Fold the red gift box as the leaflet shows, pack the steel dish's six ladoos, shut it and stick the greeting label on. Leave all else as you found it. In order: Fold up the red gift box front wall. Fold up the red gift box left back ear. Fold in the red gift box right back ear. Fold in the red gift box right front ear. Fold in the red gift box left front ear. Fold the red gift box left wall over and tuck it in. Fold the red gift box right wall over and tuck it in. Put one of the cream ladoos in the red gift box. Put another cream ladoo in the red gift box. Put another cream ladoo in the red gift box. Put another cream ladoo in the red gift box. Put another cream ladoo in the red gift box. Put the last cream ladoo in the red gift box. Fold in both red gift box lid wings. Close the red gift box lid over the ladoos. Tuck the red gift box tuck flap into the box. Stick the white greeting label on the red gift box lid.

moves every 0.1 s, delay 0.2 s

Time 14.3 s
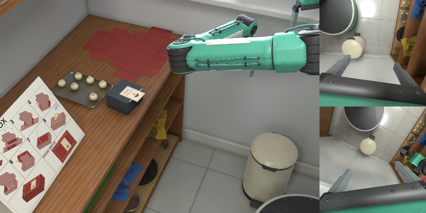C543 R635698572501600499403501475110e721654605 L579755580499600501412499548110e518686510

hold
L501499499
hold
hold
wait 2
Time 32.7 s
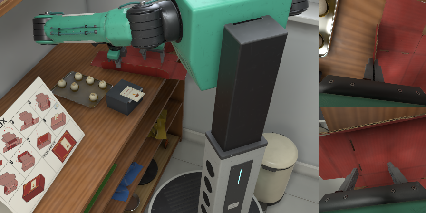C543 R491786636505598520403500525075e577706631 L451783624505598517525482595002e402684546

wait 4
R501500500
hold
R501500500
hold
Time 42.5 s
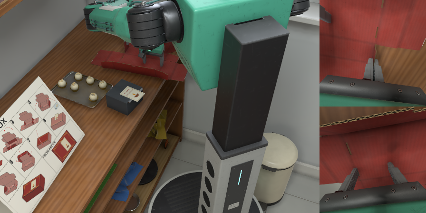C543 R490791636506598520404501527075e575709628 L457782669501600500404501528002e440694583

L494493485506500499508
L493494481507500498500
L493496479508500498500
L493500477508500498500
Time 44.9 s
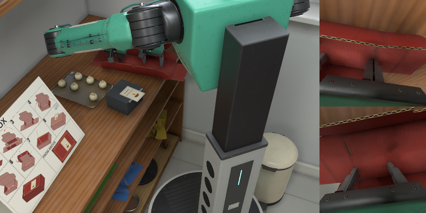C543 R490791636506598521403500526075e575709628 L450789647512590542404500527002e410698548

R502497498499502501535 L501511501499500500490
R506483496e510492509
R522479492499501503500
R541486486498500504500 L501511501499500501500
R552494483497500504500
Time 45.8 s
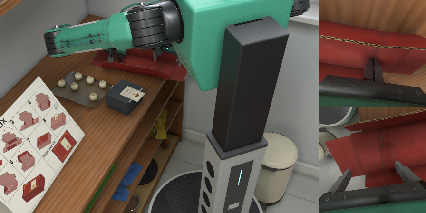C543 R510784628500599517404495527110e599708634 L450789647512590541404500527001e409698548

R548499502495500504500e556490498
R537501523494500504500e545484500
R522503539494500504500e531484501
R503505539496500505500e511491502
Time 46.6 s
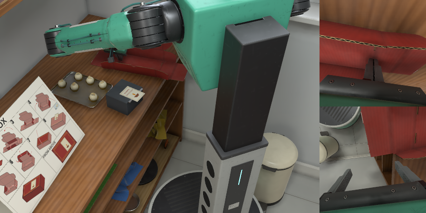C543 R535785638487599507405486527110e630702635 L450789647512590541404500527001e409698548

R483500479518501495500
R479499483517501492500
R475499487515501491500e450512498
R471500493511503490500e444508497
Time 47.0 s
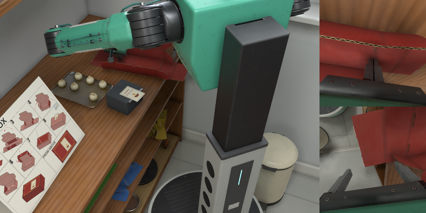C543 R527786630490594532404482523110e616710632 L450789647512590541404500527001e409698548

R467501500508504489500
R467503508504504490500
R470504516502503492500
R478504524502502494500
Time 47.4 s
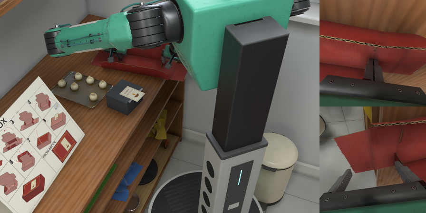C543 R515786628504589545403492524110e599713631 L450789647512590541404500527001e409698548

R486504527502501497500e480494500
R493502519501501499500
hold
hold
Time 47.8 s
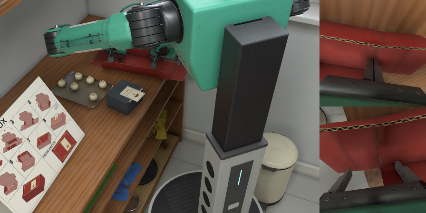C543 R505788638514586548404500528110e584712629 L450789647512590541404500527001e409698548

hold
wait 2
R501501501
hold
R500501501
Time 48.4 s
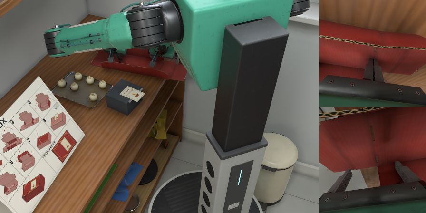C543 R505788638514586548404500528110e584712629 L450789647512590541404500527001e409698548

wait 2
R495500485496500501460
R492500469492500502460
R503500459490500503460e509508496
R521500458489500503460e526508500
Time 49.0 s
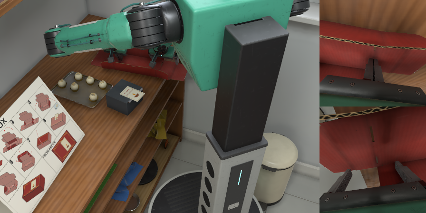C543 R503788634513588545404500528100e583714628 L450789647512590541404500527001e409698548

R537501463489500503470e540508502
R542501467490500503500e543508501
R531502461494500502500e527510496
R514503454497500501500e506513489
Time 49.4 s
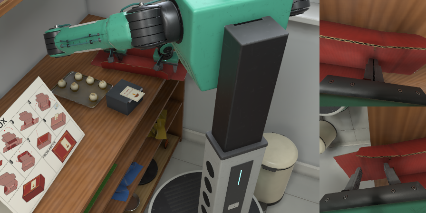C543 R513788617509595531404500528039e597717628 L450789647512590541404500527001e410698548

R496504456e487515486
R485503467e478512487
R478502491
R478502514
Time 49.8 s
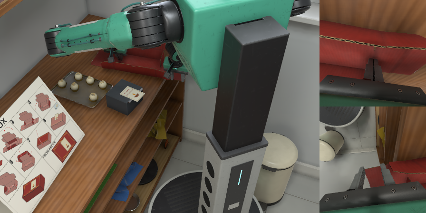C543 R518789601507596527404499527039e597721624 L450789647512590542404500527001e410698548

R490501529
R503500535499500500500
R504500536498500500500e511488512
R495500535496500501500e503488510
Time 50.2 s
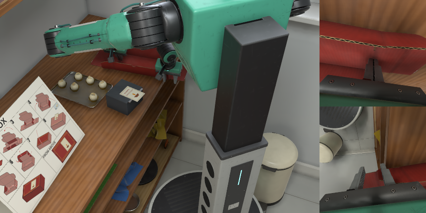C543 R510790605508596527404500528039e593721624 L450789647512590542404500527001e410698548

R483500531493500502500e496491507
R475501524489500504500e490495503
R469501514486500505500e484498499
R467500504486500505500e479500495
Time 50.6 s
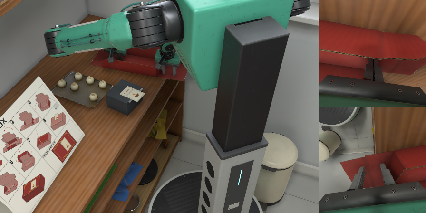C543 R506790619506598519404501527039e591717627 L450789647512590542404500527001e409698548

R468500492490500503500e475502492
R475498488
R496490498505500499500
R517481512513500497500
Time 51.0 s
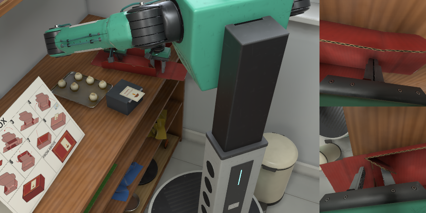C543 R494790620501600503404500528039e584717625 L450789647512590542404500527001e409698548

R522473515517500495500
R515469511518500495500e498483512
R505469507516500495500e490483509
R501475505513500496500e488487506
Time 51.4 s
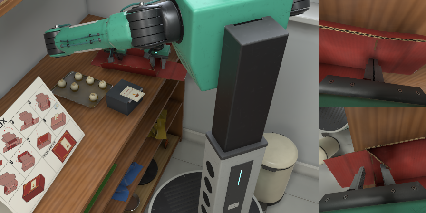C543 R497783622505598517404500528039e584714628 L450789647512590541404500527001e409698548

R501485503508500497500
hold
R501500501
R501502501500500500500
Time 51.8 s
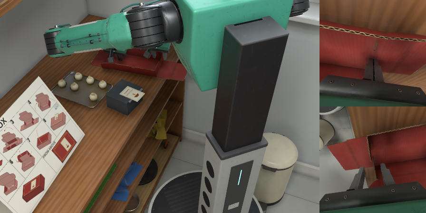C543 R498773624510593536404500527039e581708631 L450789647512590542404500527001e409698548

R501506503504500499500
R501511506509500497500
R501515507513500496500
R501518508516500496500
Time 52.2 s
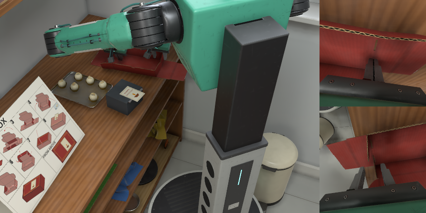C543 R499774625511592538404500527039e580708630 L450789647512590541404500527001e409698548

R502518509516500496500
R502517509515500496500
R502517510511500497500e486504491
R503518511506500498500e493503494
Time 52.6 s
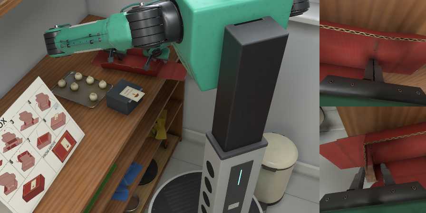C543 R499782629517579559404500528039e573712625 L450789647512590541404500527001e409698548

R504516513e499503497
R505514514e503503500
R506515516e503503500
R506515514e502503499
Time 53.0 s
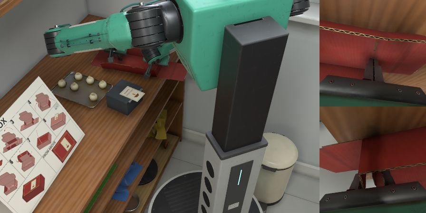C543 R499787633519573565404500527039e571712624 L450789647512590541404500527001e410698548

R504512507
R502508500503500499500
hold
hold
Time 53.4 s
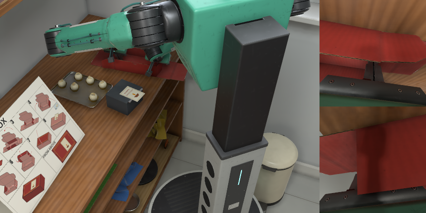C543 R501790638518575564404500528040e573712625 L450789647512590542404500527001e410698548

R502508500502500499460
hold
hold
R502508500503500500500
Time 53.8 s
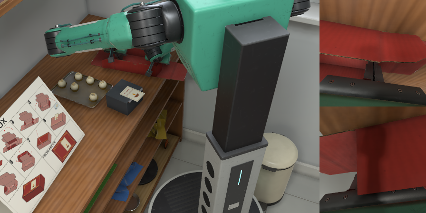C543 R501790638519575564404501527017e573712625 L450789647512590542404500527001e410698548

hold
hold
hold
hold
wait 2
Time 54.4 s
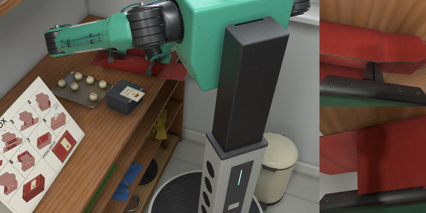C543 R501790638519575564404500528001e573712625 L450789647512590542404500527001e410698548

L502508500499500501539
L502505500
L502503500
L508500498499501499500
L515496496499502497500
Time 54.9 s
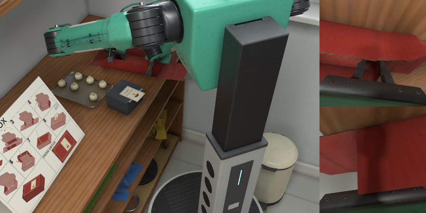C543 R501790638519575564404500528001e573712625 L449789647511590541404499527039e410698548

L523492495500503493500
L525491495500504490500
L524494496500506488500
L525496500501507487500
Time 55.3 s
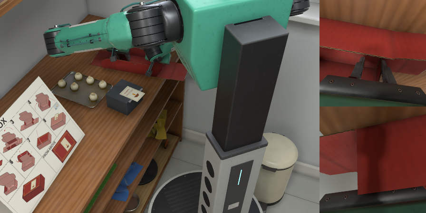C543 R501790638519575564404500528001e573712625 L456787646519590540405506530040e409698548

L525497505501506488500
L523497511501504492500e509506511
L519498514501502496500e511504515
L512499510500501498500
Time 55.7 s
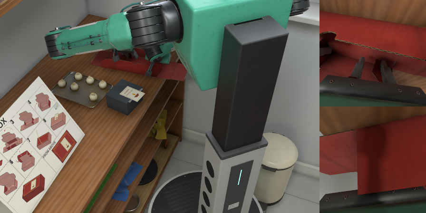C543 R501790638519575564404500528001e573712625 L466785647537584539410522538040e410700547

L505499504
L502499502
L501499502501500500500
hold
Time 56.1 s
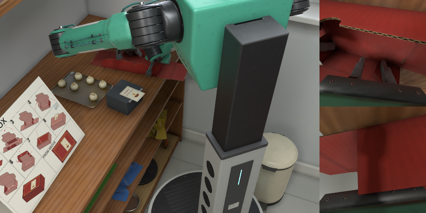C543 R501790638519575564404500528001e573712625 L469785649540584538411524539040e413701551

L500500500500500501500
L491502490498498505500
L480504479496496510500
L467504473494495513500
L457504474493495514500
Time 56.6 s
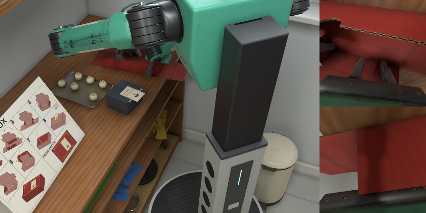C543 R501790638519575564404500528001e573712625 L468785648537585538410522538040e412700551

L448502487494496511500e489486493
L444500501495497508500e494488501
L443499509496498507500e498492504
L444500508497499506500e499494503
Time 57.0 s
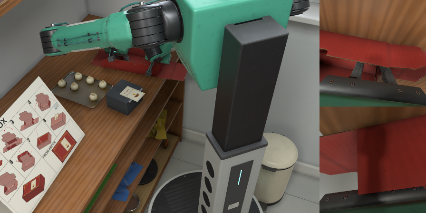C543 R501790638519575564404500528001e573712625 L451787639518593532405508531040e406694545

L449500496497499505500e495494495
L455500482498499504500e490493485
L466501466
L481502459
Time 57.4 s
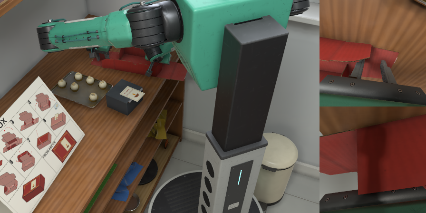C543 R501790638519575564404500528001e573712625 L425787640509596527404501528040e403690543

L506503470
L527502490
L529501513
L521501528
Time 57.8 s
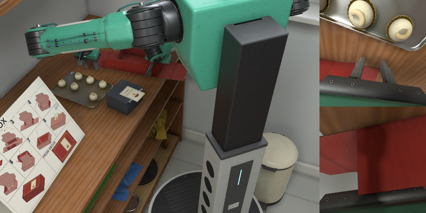C543 R501790638519575564404500528001e574712625 L419788627508596527404500528040e399688533

L519500533499500500500e516506534
L523500529497500501500
L530499520493500502500
L535500510490500503500
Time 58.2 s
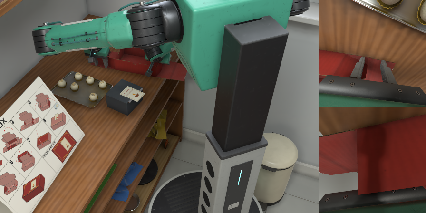C543 R501790638519575564404500528001e573712625 L429789635508596526404500528040e403691542

L535500497487499504500
L534501485485500504500
L523501475488500504500e506496512
L513500471493500502500e497496499
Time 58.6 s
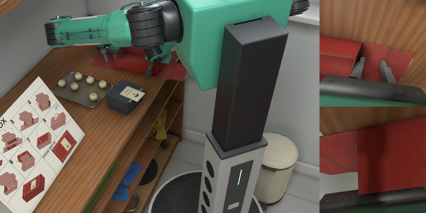C543 R501790638519575564404500528001e573712625 L442789640504599513404500527040e411692555

L505500479496500501500
hold
hold
hold
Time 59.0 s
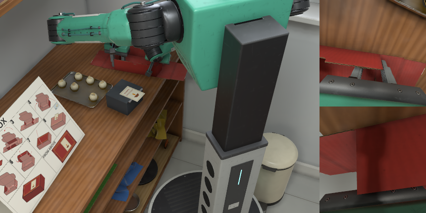C543 R501790638518575564404500527001e573712625 L449789631500600500404500527040e411691556

L493499509500500500532
L484499520
L474498528500500499500
L467497530500500498500
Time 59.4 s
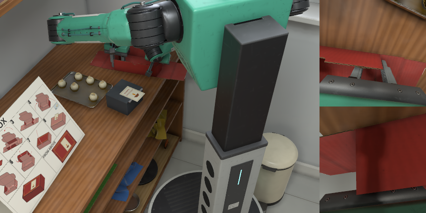C543 R501790638518575564404500527001e573712625 L448789631500600499404500527041e412691557

L463497529500500498500
L463498527
L469502522
L477505516501500501500
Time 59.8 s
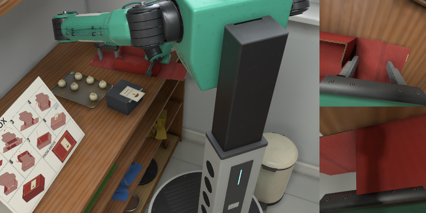C543 R501790638518575564404500527001e573712625 L434788644503600499404503527072e416692562

L487508508e511502511
L496508502e508503508
L500504500
L501504500500500501500
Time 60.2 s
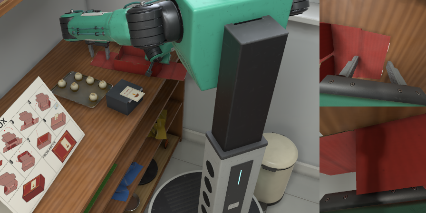C543 R501790638518575564404500527001e573712625 L424790650503600499404503527072e421694567

hold
hold
L504503494499499499500
L506502490499498498500
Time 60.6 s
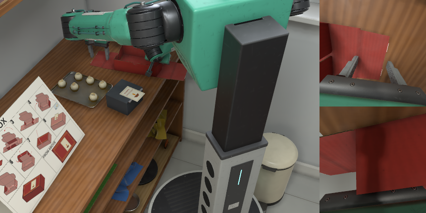C543 R501790638518575564404500527001e573712625 L424791651502600500404502527072e421694568

L507502490499498498500
L507502492
L506499495
L503497497
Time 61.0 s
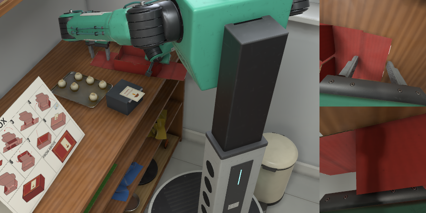C543 R501790638518575564404500527001e573712625 L425790649504600500404504526072e419693566

L499498499
R504508501503501499500 L496501500
L500503499
L507502498500500501500
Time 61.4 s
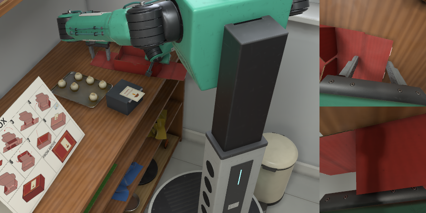C543 R501790638518575564404500527001e573712625 L425790648505600499403505525072e419693565

L508500498501500504500
L506498499502500507500
L504497499502500510500
L505497499502500511500
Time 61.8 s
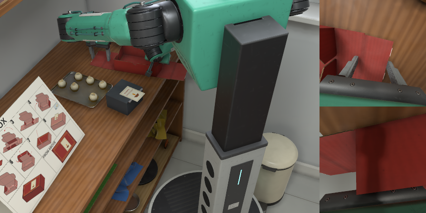C543 R501790638518575564404500527001e573712625 L426790648501600500403501525072e418693565

L505496499502500510500
L506495498502501506500
L508491498499501495500
L510485498496500483500
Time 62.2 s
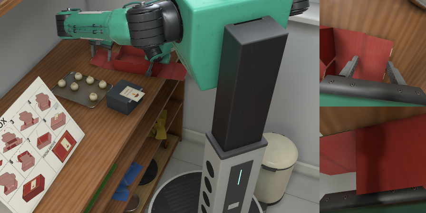C543 R501790638518575564404500527001e573712625 L426789648486599503404486524072e417690565

L512481498494500476500
L513481497493500474500e501502501
L514483497493500474500
L513486497494500477500
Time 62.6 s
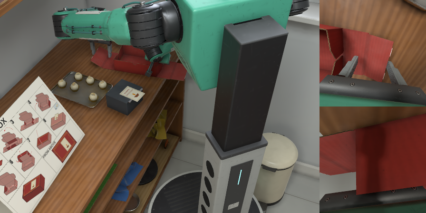C543 R501790638518575564404500527001e573712625 L428783647503600499403503525073e415690563

L511489498496500485500
L511492497
L515487496500500500500
L520481495501500503500
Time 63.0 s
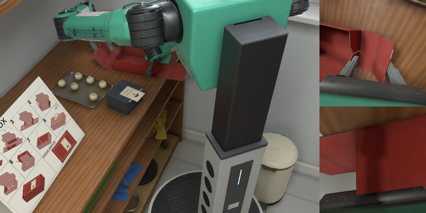C543 R501790638518575564404500527001e573712625 L432777646533594491409534524072e417691564

L526477493502500505500
L532477492502500507500
L536481491502500508500e494485500
L536487492502500507500
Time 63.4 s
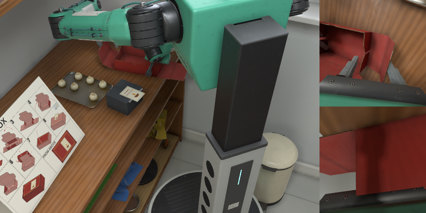C543 R501790638518575564404500527001e573712625 L442769644529596493408530524072e411686560

L523494494501500505500
hold
hold
hold
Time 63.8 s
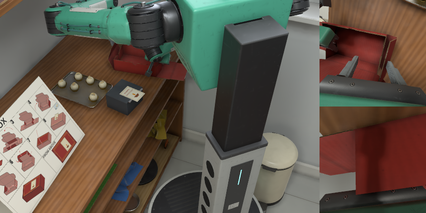C543 R501790638518575564404500527001e573712625 L453764641520598495405520525072e410683560

hold
hold
L502500500
L502500501
hold
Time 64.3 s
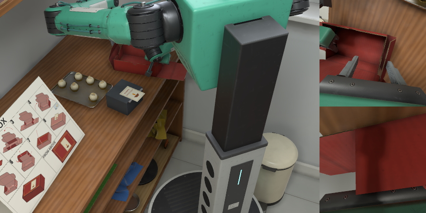C543 R501790638518575564404500527001e573712625 L453764641520598495405520525072e410683560

hold
hold
L485496504501500503460
L468493508502500507460
L455493512502500509460
